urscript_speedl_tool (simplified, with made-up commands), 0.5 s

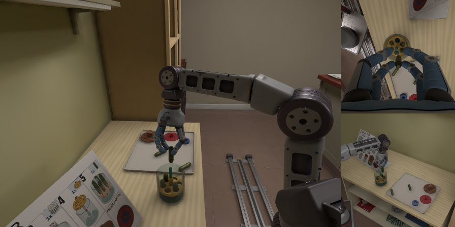R -14 414 593, -8 98 -21, -95 -1 30, 23, tips 18 -20 147, 18 19 147, -18 15 149, -18 -15 149. Base. Camera 626, -1 42 91, 100 3 0

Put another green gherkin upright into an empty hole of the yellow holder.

speedl(in_tool([0.093, -0.006, 0.069, -0.04, -0.05, 0.17]), a=5)
rq_move(208)
set_thumb([0.000, 0.000, 0.000])
set_index([0.000, 0.000, 0.000])
set_middle([0.000, 0.000, 0.000])
set_ring([0.000, 0.000, 0.000])
set_base([0.000, 0.000, 0.000])
